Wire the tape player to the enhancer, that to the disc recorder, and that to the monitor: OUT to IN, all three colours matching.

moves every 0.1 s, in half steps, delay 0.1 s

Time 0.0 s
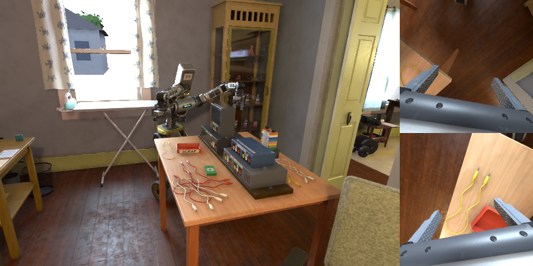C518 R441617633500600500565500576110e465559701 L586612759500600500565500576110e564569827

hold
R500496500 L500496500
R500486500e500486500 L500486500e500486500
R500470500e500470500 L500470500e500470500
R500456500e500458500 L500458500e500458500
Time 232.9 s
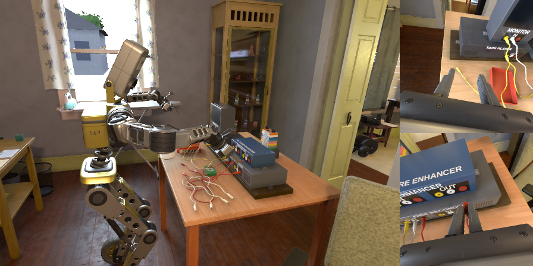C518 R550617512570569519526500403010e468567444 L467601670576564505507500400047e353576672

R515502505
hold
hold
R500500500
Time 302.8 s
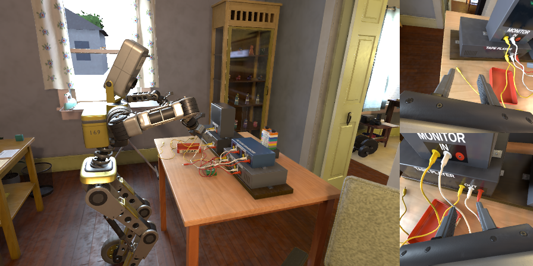C518 R508621603544576548574499433041e488553510 L467601670576564505507500400047e353576672

R475494470496438502500
R477496470496440502500
R475500470496440500500
R475500470496440500500e511560447
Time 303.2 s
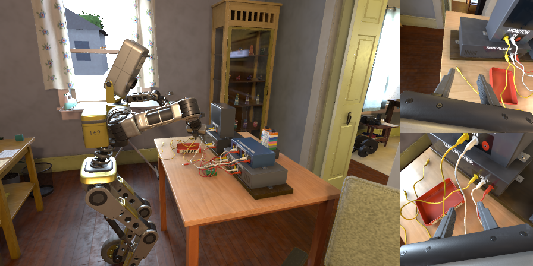C518 R503620597518577561596500472045e488552496 L467601670576564505507500400047e353576672

R475502466496440500500e512574455
R474504462496436500500
R472504463496434498500
R472506463496434498500
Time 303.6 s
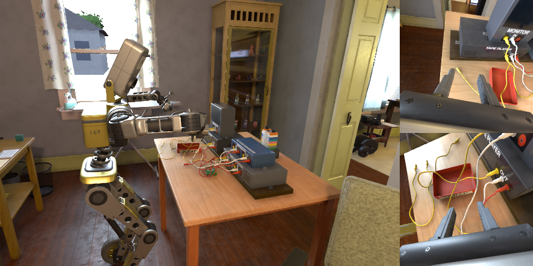C518 R497620590490579560599500516045e490564486 L467601670577564505507500400047e353575672

R474510460498436498500
R476514458498436498500
R476518458496434498500
R476522460496434496500
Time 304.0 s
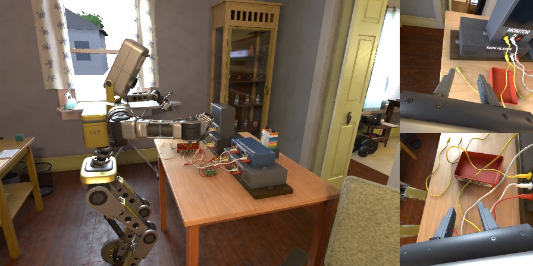C518 R492622581465581548581500559045e491572486 L467601670576564505507500400047e353575672

R478530458498436496500
R480536456498436496500
R482540456498438496500e503514526
R482544460498440498500e500512522
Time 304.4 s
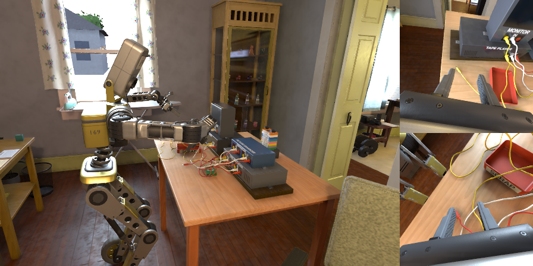C518 R487628572449582525544500590045e491576490 L467601670576564505507500400047e353575672

R486540465500450498500e500514518
R489530475500464498500e499510512
R495516486500480498500 Le500504500
hold
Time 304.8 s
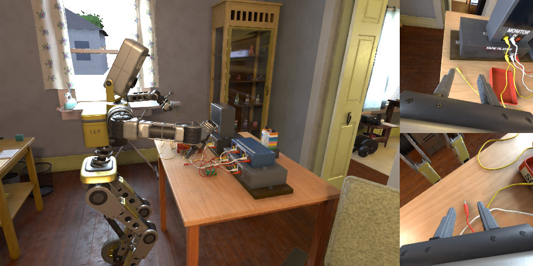C518 R484636565445583505510500600045e491578494 L467601670576564505507500400047e353575672

hold
R500498500
R500500500500500500475
R498510500
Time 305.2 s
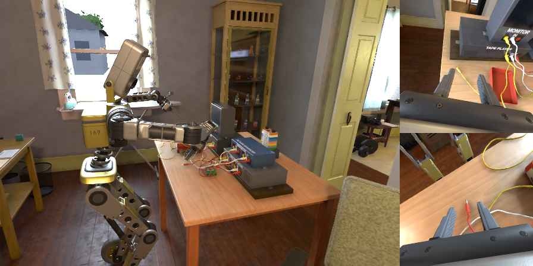C518 R484637564445584503506500600045e491579495 L467601670576564505507500400047e353576672

R494522499
R494534499500502500500
R494538499
R496536498
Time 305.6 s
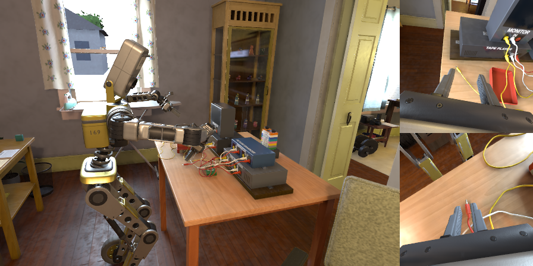C518 R483642564445583504507500600020e491582495 L467601670576564505507500400047e353576672

R498528500
R500518500
hold
hold
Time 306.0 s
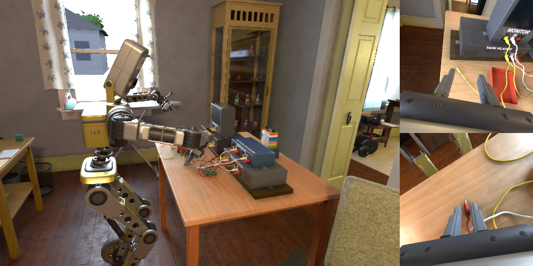C518 R482647564445583504507500600020e491584495 L467601670576564505507500400047e353576672

R500500500500502502480
hold
R500500500500500500500
hold
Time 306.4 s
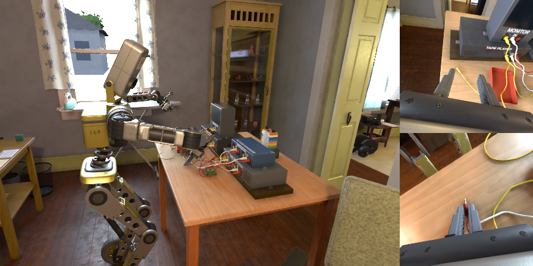C518 R482647564444583504508500600010e491585495 L467601670576564505507500400047e353576672

hold
hold
R500482500500500500506e502486498
R500460502500502500500e504472496
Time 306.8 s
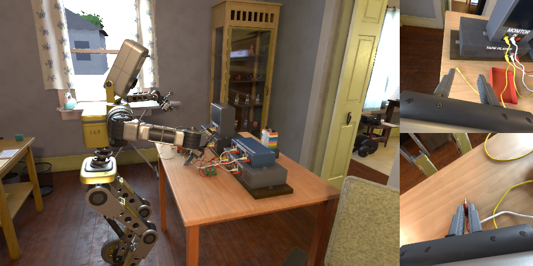C518 R482647564445583504507500600010e491584495 L467601670576564505507500400047e353576672

R501434506500510500500
R497416512500518502500
R498402522500532504500
R499398532500544504500
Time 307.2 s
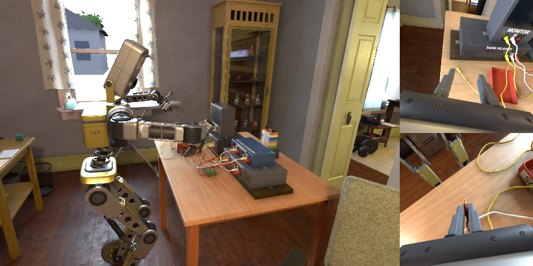C518 R482632566445583509517500599010e491578493 L467601670576564505507500400047e353576672

R502408540502554504500
R506422544502560504500
R513442545502562504500e496468480
R517458549502564504500e494466480
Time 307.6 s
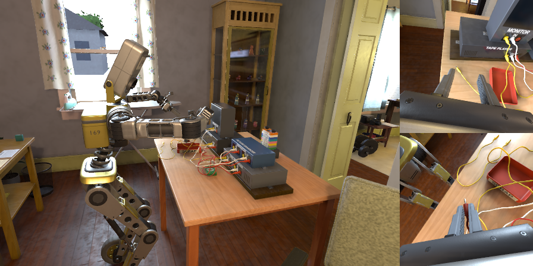C518 R483613574451581532555500584010e491570488 L467601670576564505507500400047e353576672

R521474548504564504500
R525482546504562504500
R527486546504562504500
R527490546504564502500
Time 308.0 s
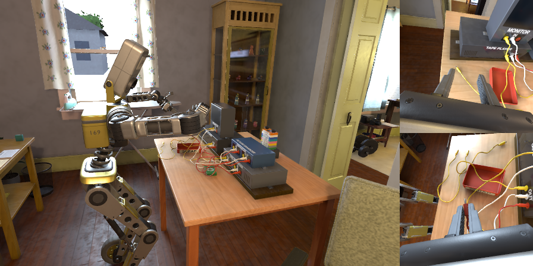C518 R488608584469579553586500550010e490564485 L467601670576564505507500400047e353576672

R527496546504564502500
R529498545504564502500
R530500543504564500500e489440533
R530498541506562499500e484430546
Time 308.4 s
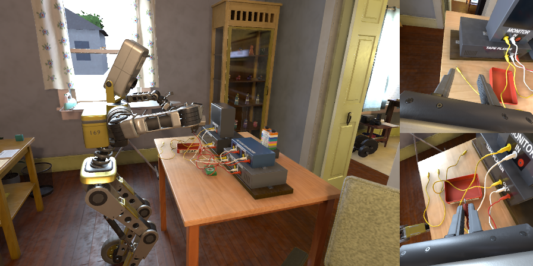C518 R495607595500577564600500500010e488553489 L467601670576564505507500400047e353576672

R530498541506562499500e480430558
R530500541504564500500e477440573
R530500539504566500500e479460576
R532498537506566497500e482478580
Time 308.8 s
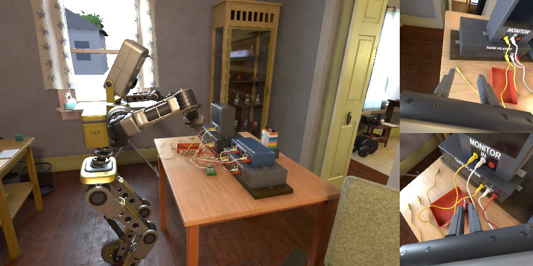C518 R500607602525575561592500462010e485543499 L467601670576564505507500400047e353576672

R532498537506566497500e480488584
R530500537504564498500
R530500535504564496500
R529504533504564496500
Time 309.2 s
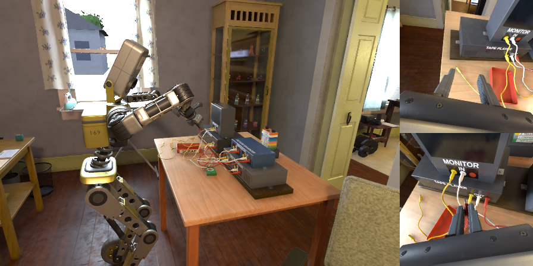C518 R507607610552573545566500425010e481540516 L467601670576564505507500400047e353576672

R535512533502562498500
R541522532502554498500
R545530526500534498500
R544532518
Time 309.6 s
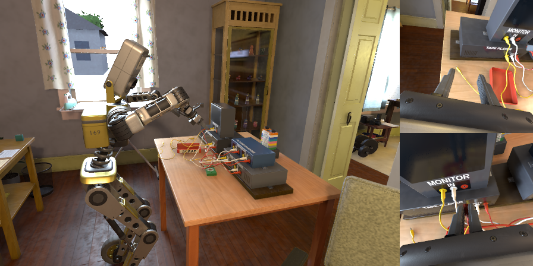C518 R516611618568570520529499404010e474548538 L467601670576564505507500400047e353576672

R539524510e511546509
R529516507
R516508502
hold
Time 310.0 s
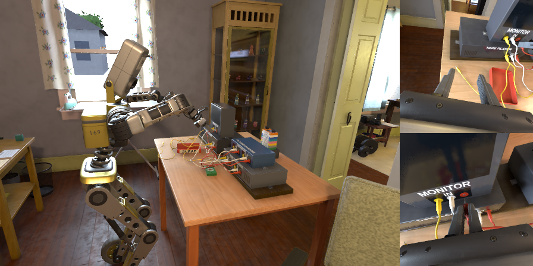C518 R522614619568570520528499404010e475555540 L467601670576564505507500400047e353576672

hold
R500500500500500502490
R504500502500502504500
R508500501501502506500
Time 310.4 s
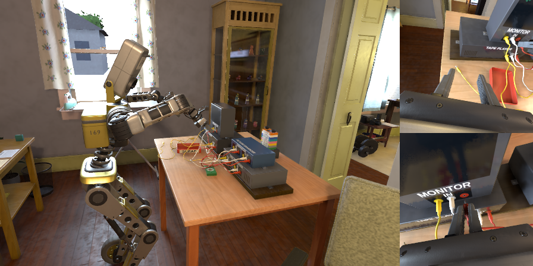C518 R522614619568571520528500404010e475555540 L467601670576564505507500400047e353576672

R508500503
R510500503
R510500503
R510500503
